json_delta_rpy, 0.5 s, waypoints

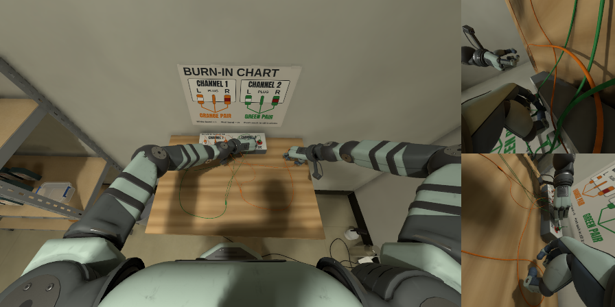R 521 -275 41, 13 -8 -99, 53 85 0, 10, tips 15 23 90, 14 56 92, 6 36 62, -9 34 56. L 626 -94 53, 84 -21 -50, 23 97 -2, 0, tips 14 -30 90, 16 -45 92, 5 -37 53, -8 -36 47. Base. Head 0 57. Camera 125 -2 723, 54 0 -84, 0 -100 0

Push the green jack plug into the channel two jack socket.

{"right": {"position": {"x": -25.9, "y": -20.1, "z": 18.3}, "rotation": {"roll": -2.8, "pitch": -4.7, "yaw": 2.5}, "thumb": {"thumb_x": 0.1, "thumb_y": -1.4, "thumb_z": 0.0}, "index": {"index_x": -0.1, "index_y": 1.3, "index_z": 0.0}, "middle": {"middle_x": 0.0, "middle_y": 0.0, "middle_z": -0.8}, "ring": {"ring_x": 0.0, "ring_y": -0.1, "ring_z": -0.4}}, "left": {"position": {"x": -3.6, "y": 1.0, "z": -1.0}, "grip": 0.06, "thumb": {"thumb_x": -0.3, "thumb_y": 6.3, "thumb_z": 0.0}, "index": {"index_x": -1.2, "index_y": -6.2, "index_z": -0.1}, "middle": {"middle_x": 0.0, "middle_y": 0.2, "middle_z": 0.6}, "ring": {"ring_x": 0.0, "ring_y": 0.0, "ring_z": -0.1}}, "base": {"forward": 0.2, "left": -0.3, "turn_left": 0.0}}
